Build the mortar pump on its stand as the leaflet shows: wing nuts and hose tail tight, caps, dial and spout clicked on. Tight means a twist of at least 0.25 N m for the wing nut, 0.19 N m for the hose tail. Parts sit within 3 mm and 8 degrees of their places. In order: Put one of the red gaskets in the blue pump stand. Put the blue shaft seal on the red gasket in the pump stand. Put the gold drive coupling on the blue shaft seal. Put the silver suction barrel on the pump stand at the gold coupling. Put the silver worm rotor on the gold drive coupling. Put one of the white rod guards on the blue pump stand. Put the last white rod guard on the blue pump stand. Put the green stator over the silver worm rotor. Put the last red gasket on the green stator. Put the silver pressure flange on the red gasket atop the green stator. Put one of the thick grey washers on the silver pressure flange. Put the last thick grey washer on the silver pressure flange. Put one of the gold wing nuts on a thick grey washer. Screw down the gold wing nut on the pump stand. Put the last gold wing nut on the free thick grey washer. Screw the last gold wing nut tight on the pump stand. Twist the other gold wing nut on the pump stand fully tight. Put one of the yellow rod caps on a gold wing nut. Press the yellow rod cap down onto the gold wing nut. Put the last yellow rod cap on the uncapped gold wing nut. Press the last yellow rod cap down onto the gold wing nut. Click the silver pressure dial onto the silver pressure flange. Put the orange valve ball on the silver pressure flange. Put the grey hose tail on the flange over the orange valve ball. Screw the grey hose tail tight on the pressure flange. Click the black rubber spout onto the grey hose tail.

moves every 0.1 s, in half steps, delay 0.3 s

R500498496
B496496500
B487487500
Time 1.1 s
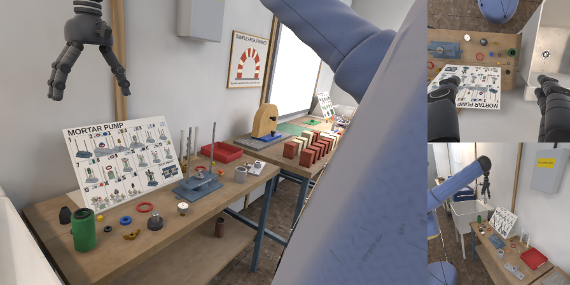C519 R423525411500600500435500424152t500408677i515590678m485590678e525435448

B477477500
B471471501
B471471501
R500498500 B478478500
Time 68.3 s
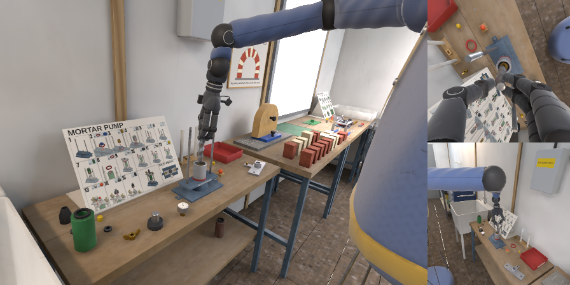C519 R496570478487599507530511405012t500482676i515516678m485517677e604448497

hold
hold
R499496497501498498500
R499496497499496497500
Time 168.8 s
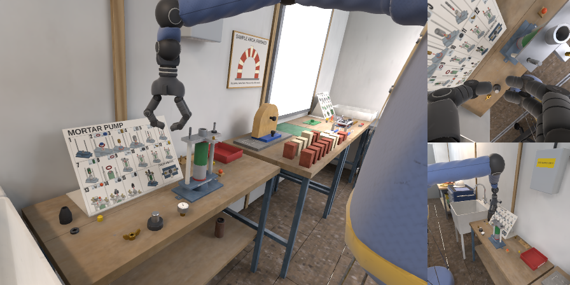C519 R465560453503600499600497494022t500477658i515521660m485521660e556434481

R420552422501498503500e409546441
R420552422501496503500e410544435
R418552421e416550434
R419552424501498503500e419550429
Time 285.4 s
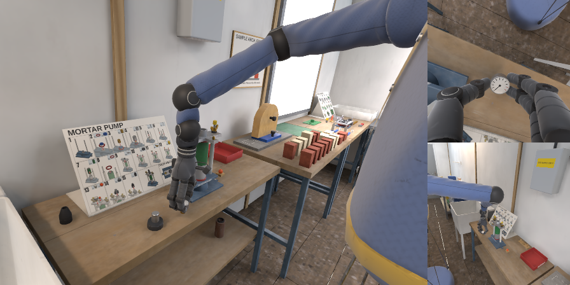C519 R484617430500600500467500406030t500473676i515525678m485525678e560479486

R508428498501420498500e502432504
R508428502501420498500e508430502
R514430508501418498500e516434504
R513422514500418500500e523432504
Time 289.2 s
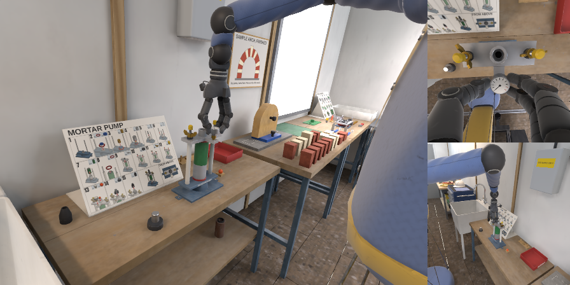C519 R506560467502600501573498569029t500474676i515525678m485525678e598427493

hold
hold
hold
hold
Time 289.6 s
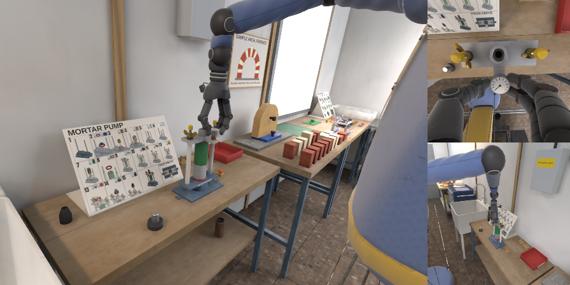C519 R506561467502600501573498569030t500474676i515525678m485525678e598428493

hold
Rt500511496i500491497m500491497
Rt500504499i500496499m500497499
Rt500499500i500501500m500501500
Rt500498500i500502500m500502500
Rt500497500i500503500m500503500
Rt500496500i500504500m500504500
Rt500495500i500505500m500506500
Rm500504500
hold
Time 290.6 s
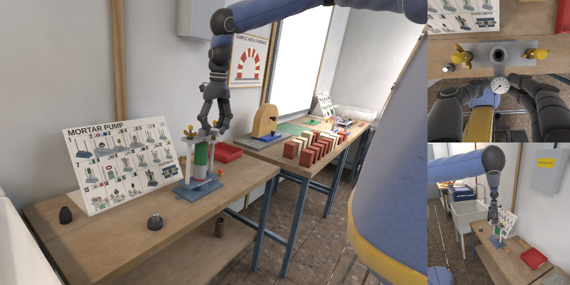C519 R506560467501600501573499569036t500470677i515528678m485529678e598428493

Rt500499500
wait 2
R500482496
R500468496
R502464497
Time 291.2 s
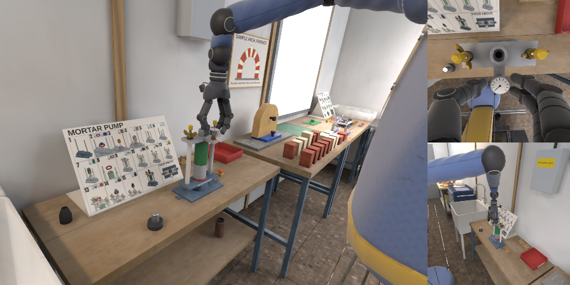C519 R506560467501600501573499569045t500466677i515533678m485533678e598428493

R502470497
R499482497
hold
hold
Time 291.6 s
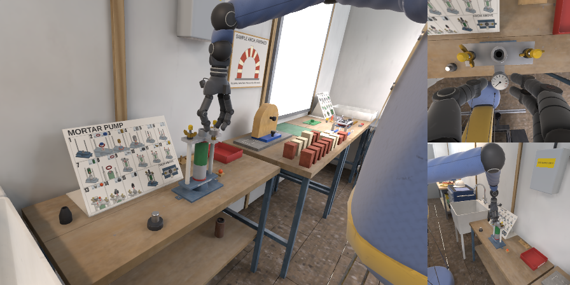C519 R506556467501600501573499569045t500466677i515533678m485533678e599426493

hold
R501476498t500504500i500495500m500496500
R508458502500502500500t500505500m500495500
R530456517500516500500t500505500i500495500m500495500
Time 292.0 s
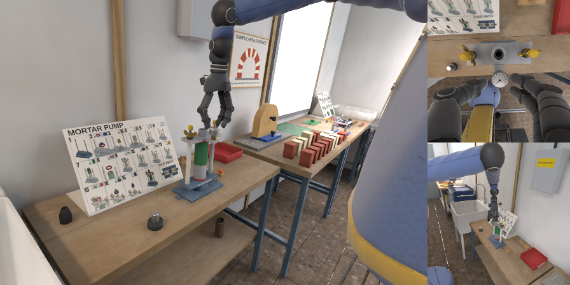C519 R506554467501600501573499569045t500466677i515533678m485533678e600425492

R553472532499530497500t500505500i500495500m500495500e560496504
R570510547499538497500t500505500i500495500m500495500e568518509
R578548553499542497500t500502500i500498500m500498500e573542514
R577568555499544497500t500506498i500495499m500495499e568554513
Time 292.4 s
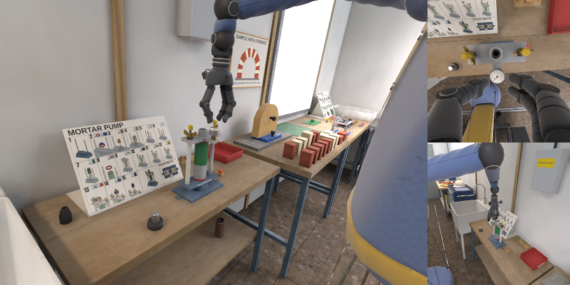C519 R508548469501600501576499565036t500470677i515528678m485529678e605422492

R572572555500548496500t500502499i500498499m500498499e562556512
R562576556500550496500t500506499i500495499m500495499e545556510
R550584558500554496500t500498501i500501500m500500501e532554509
R527588561500556496500m500501501e504554509
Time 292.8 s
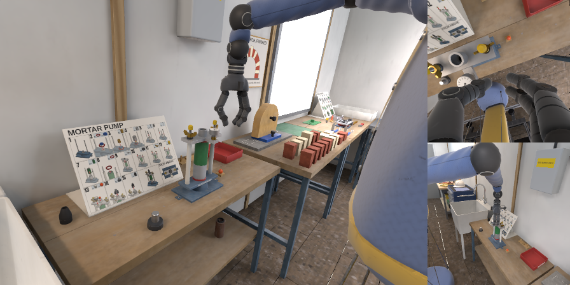C519 R524556481503600499592498539026t500475676i515524678m485525678e620429495

R509594565501560494500t500497501i500502501e478558510
R479592562503558495500e448556510
R457592559503558495500e424560508
R444586553503554495500e415560504
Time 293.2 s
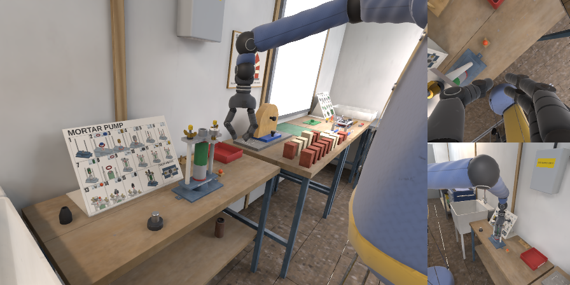C519 R535575494506600495600494499023t500477676i515522677m485522678e627440497

R440582549503552495500
R448580539505544496500
R461576528504532498500
R478558515504516500500
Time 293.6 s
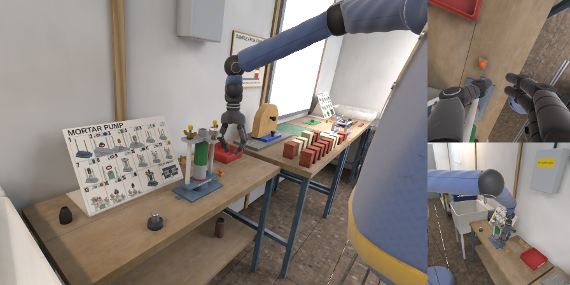C519 R528595507509599493590489457025t500475677i515523678m485523678e612452498

R491536504503506502500
R498516496
hold
hold
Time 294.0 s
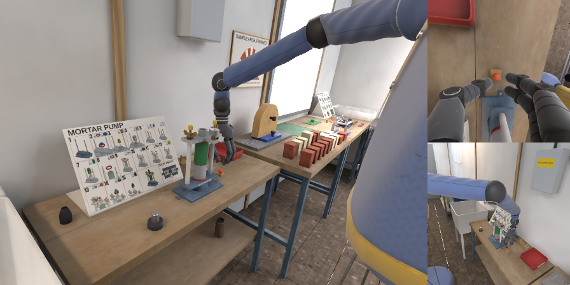C519 R520612515510599491576487436025t500475677i515523678m485523678e598464497

hold
hold
hold
R499510497
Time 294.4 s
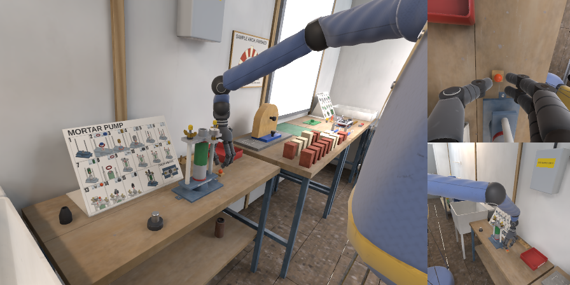C519 R520614515509599492576488436025t500475677i515523678m485523678e598466497

R498524495
R500532496
R501530498
R501520498
